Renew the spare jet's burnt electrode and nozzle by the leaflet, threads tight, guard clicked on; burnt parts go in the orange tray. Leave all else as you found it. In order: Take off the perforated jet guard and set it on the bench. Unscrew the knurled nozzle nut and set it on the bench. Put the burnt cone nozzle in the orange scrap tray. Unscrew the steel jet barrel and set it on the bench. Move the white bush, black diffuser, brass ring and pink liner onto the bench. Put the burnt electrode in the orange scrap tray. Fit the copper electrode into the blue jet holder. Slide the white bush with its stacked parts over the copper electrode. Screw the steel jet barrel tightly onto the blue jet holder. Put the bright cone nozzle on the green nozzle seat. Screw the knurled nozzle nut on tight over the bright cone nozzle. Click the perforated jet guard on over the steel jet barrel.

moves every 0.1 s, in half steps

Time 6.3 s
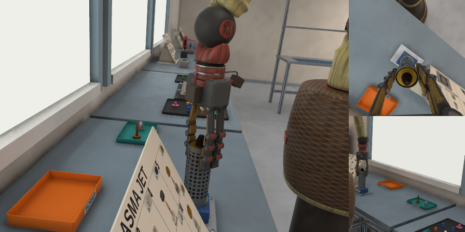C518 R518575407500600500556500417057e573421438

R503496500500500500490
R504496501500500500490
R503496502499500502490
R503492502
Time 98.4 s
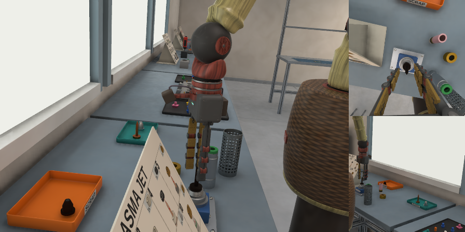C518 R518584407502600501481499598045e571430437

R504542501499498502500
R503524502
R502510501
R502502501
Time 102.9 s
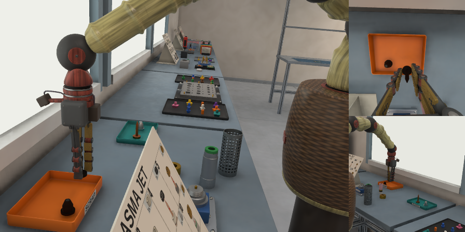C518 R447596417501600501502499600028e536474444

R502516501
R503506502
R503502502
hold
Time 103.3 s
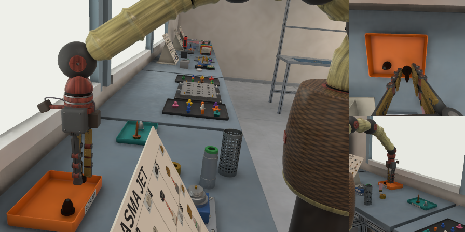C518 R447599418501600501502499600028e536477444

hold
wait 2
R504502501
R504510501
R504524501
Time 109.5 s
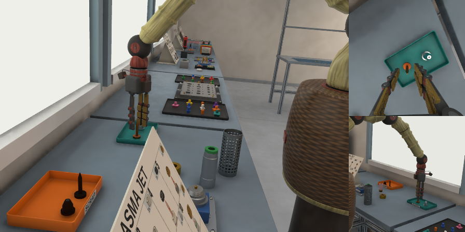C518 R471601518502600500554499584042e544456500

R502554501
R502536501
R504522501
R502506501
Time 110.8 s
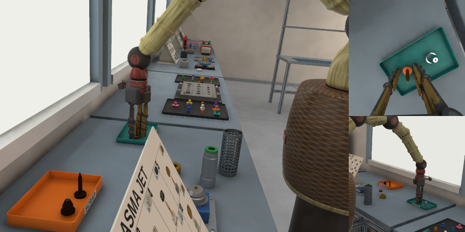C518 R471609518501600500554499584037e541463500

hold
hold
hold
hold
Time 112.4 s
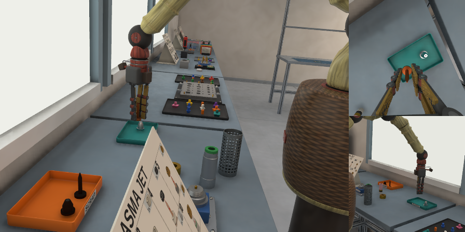C518 R471591518501600500554499584028e546450499

hold
R507496491500498500500
R513496477500496500500
R523492454500492500500
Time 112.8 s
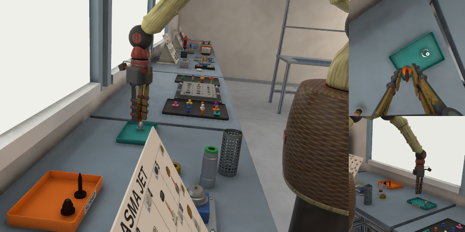C518 R472591515501600500552499585028e546449498

R533488434500488500500
R540482409500484500500
R549480391498482499500
R552476381498480499500
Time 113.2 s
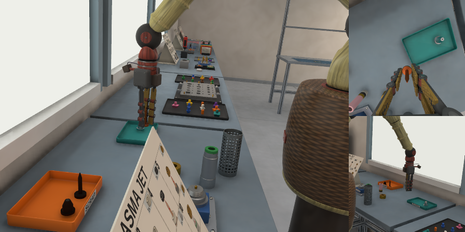C518 R481588495501600501541499591028e550442488

R555476380498476499500
R555476380498474499500
R555476380498474499500
R553474379498474499500
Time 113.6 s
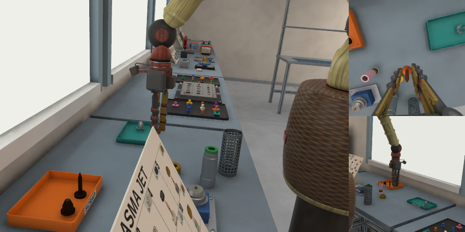C518 R492584469501600501524499597028e557433473

R553476379498472499500
R554478378498472499500
R553480379498472499500
R553482379497474498500
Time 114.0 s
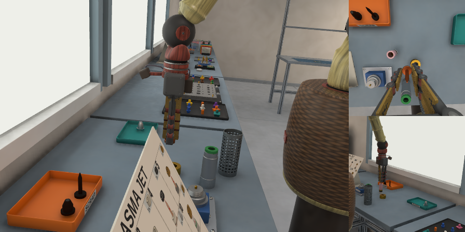C518 R503580443500600502503498600028e564427459

R556486379497476498500
R552490381497478500500
R551498385497478500500
R546508399498482499500
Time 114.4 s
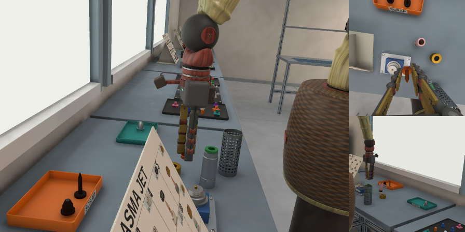C518 R514579418500600501487499599028e570425446

R536518417498486499500
R527528442497490498500
R517534465496492499500
R508528486497496500500
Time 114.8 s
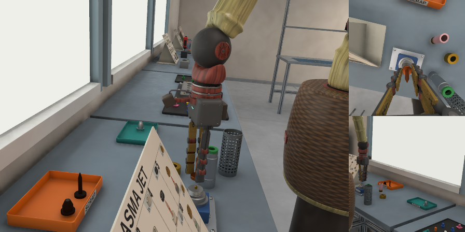C518 R518586407501600501480499598028e571430437

R504516498
R502504501
R502500501
hold
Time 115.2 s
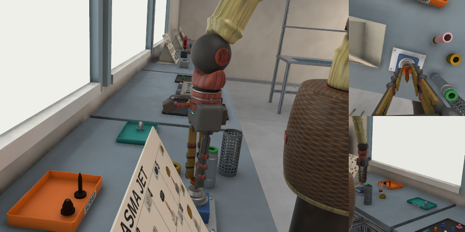C518 R518588407501600500480500598028e570432436

hold
hold
R503500502
R503506502
R504510501
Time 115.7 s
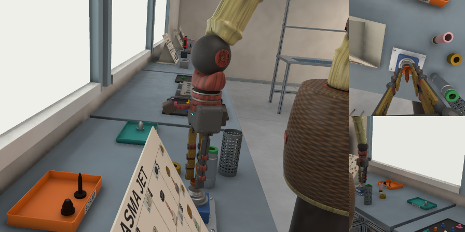C518 R518589407501600500480500598028e569432436

R503512500
R502510501
R503506502
R502500501
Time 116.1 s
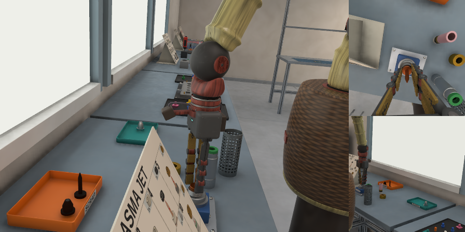C518 R518592407501600501480500598028e568434435

hold
hold
R503500502500500500519
hold
hold
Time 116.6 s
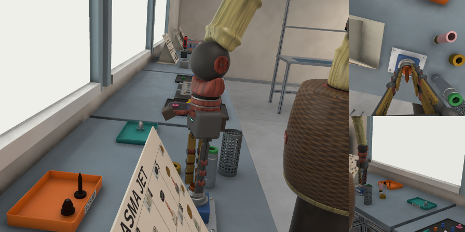C518 R518592407501600501480500598028e568434435

hold
hold
hold
hold
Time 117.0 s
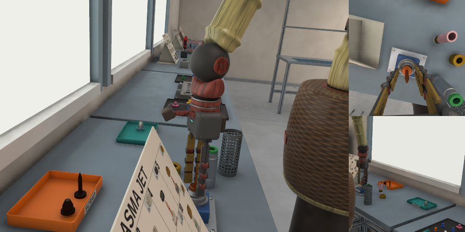C518 R518592407501600501480500598047e568435435

hold
R503490500
R503480500
R502460501
R502438501500502500500
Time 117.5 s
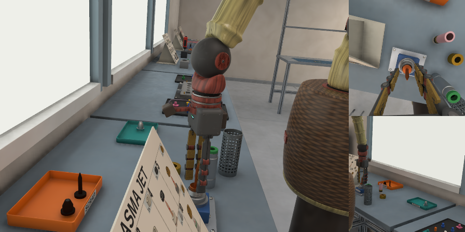C518 R518589407501600501480500598047e570432436

R502422501500506500500
R503414502500508500500
R493426509500508500500
R475448526500510500500
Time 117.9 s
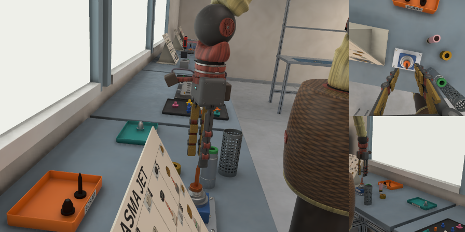C518 R518573407500600500485500599047e576422440

R453474545501512498500
R434496560501512498500
R426516569500512500500
R424528572500514500500
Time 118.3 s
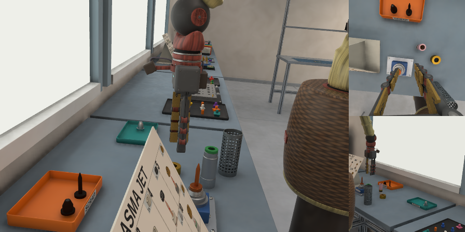C518 R505572419501600500494500600047e570424446

R431536566502512501500
R440542558500510503500
R456542544500508503500
R471540531500506503500
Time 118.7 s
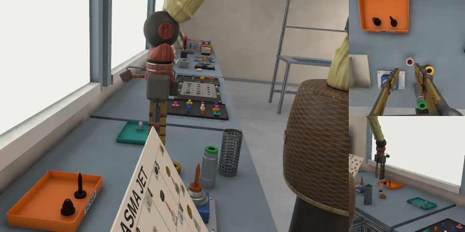C518 R491580431502600500502500600047e559433452

R485534516502504501500
R495524506
R502510501
R504502501
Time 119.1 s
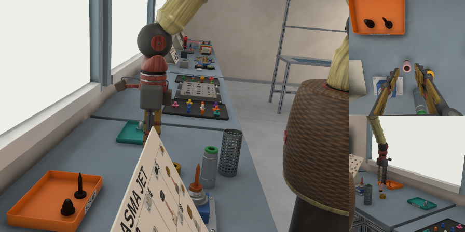C518 R489587433502600501504499600047e555438452

hold
R502498501
hold
hold
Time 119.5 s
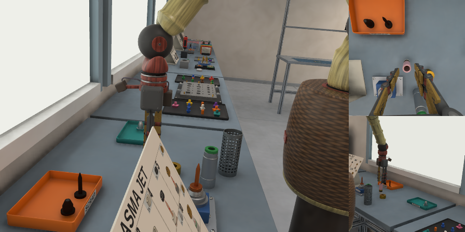C518 R489587433501600501504499600047e555438452

hold
R503504502499500502494
R503516502
R503538502
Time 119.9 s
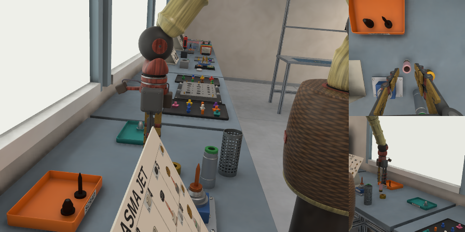C518 R489589433501600500504500600047e555439452

R500554500
R502566501
R502566501
R503558502
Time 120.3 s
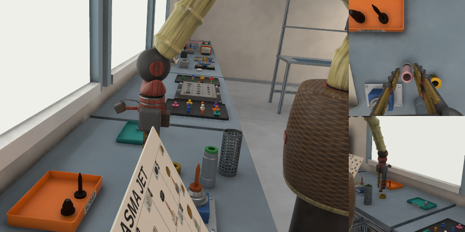C518 R489602433502600500504500600041e550449450

R503542502
R503526502
R503512500
R503504500
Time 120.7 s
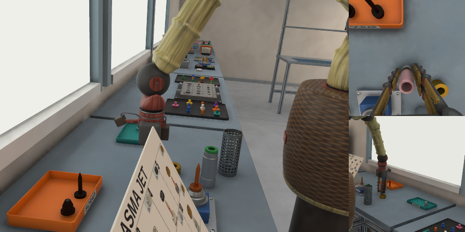C518 R489610433501600500504500600041e548454450

R502500501
hold
hold
hold
R503496500500500500460
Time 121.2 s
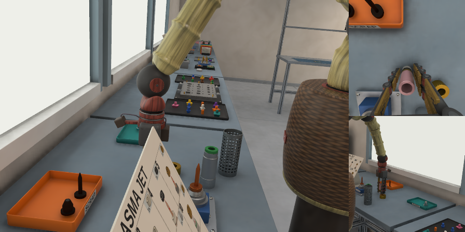C518 R489610433501600500504500600041e547455450

hold
hold
hold
hold
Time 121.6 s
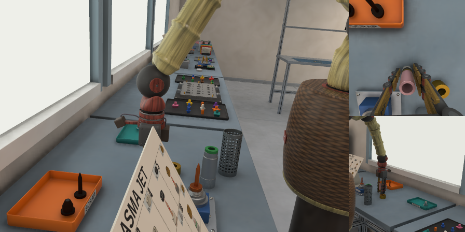C518 R489610433501600500504500600038e547455450

hold
hold
hold
hold
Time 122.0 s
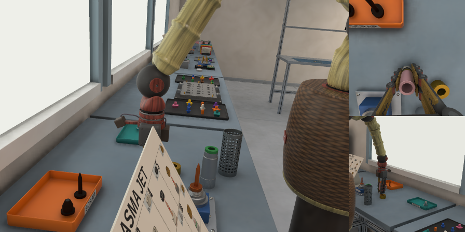C518 R489610433501600500504500600028e547455450

hold
R503490502
R503480502
R502460501
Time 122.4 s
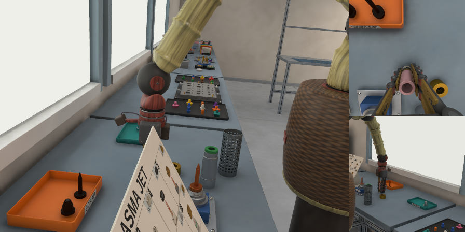C518 R489608433501600500504500600028e548454450

R502436501
R502420501
R503416502
R503428502
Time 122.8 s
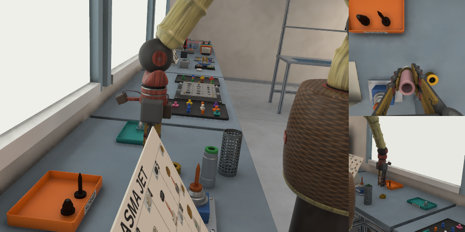C518 R489593433500600500504500600028e553443451

R502450501
R502472501
hold
hold
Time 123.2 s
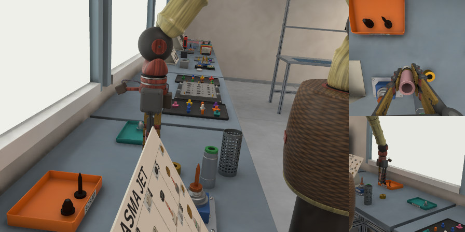C518 R489588433501600500504500600028e555439452

hold
hold
R507486498
R512474491500496500500
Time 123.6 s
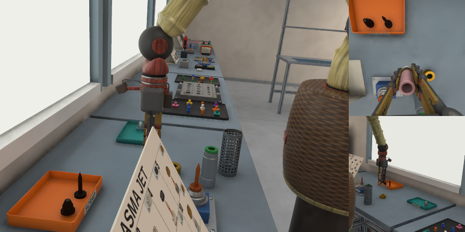C518 R489587432501600500503500600028e555438452

R525458481500492500500
R538446471500490500500
R553436458500488500500
R564436446500484500500
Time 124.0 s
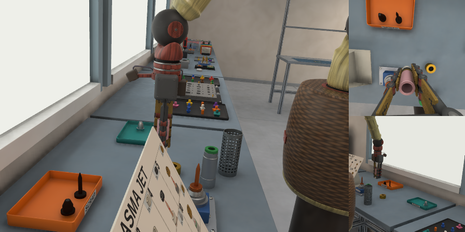C518 R496578426500600500497500600028e563430449

R572442439501484498500
R573452438500484497500
R569466440500486497500
R563482448498488499500
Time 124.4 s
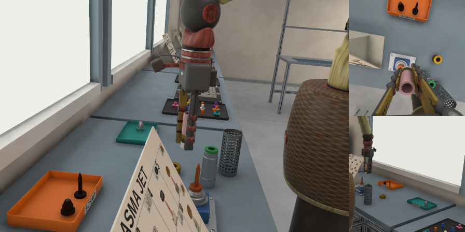C518 R511568413500600501485499599028e574421444

R549504460498490499500
R534518473
R517522488
R507514498500498500500
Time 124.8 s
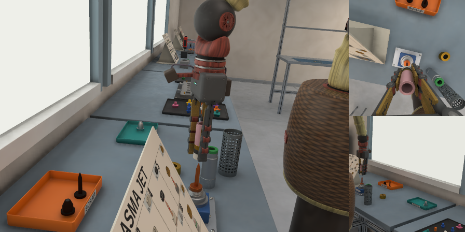C518 R518572407501600501481499598028e577422440

R502504501
R503498502
hold
hold
